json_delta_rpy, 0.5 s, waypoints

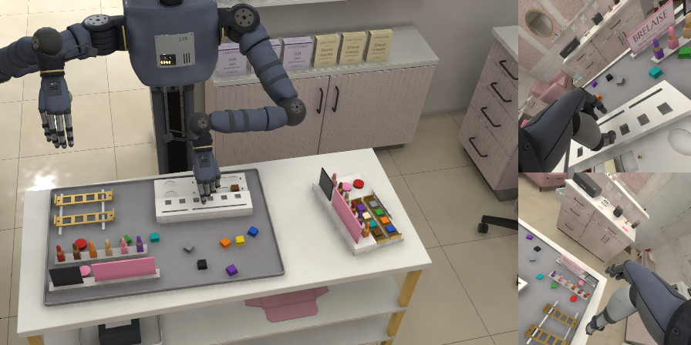R 502 -325 409, 0 0 -100, 100 0 0, 96, tips 15 -12 123, 21 106 124, 4 106 125, -13 107 122, -28 104 102. L 496 22 78, 13 0 -99, -99 1 -13, 23, tips 15 -20 124, 15 -73 126, 6 -43 74, -10 -41 65, -21 -39 59. Base. Camera 1764 -155 1468, -68 19 -71, 22 97 5

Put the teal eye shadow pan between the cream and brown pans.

{"right": {"position": {"x": -0.2, "y": 0.3, "z": 0.2}}, "left": {"position": {"x": 76.3, "y": -142.7, "z": -10.7}, "rotation": {"roll": -0.2, "pitch": 3.7, "yaw": 2.7}, "grip": 0.25, "thumb": {"thumb_x": 0.2, "thumb_y": 0.1, "thumb_z": 0.0}, "index": {"index_x": -0.1, "index_y": 0.5, "index_z": 0.0}, "middle": {"middle_x": 0.0, "middle_y": -0.1, "middle_z": 0.6}, "ring": {"ring_x": 0.0, "ring_y": 1.0, "ring_z": 1.3}, "little": {"little_x": 0.4, "little_y": 0.0, "little_z": 0.3}}}
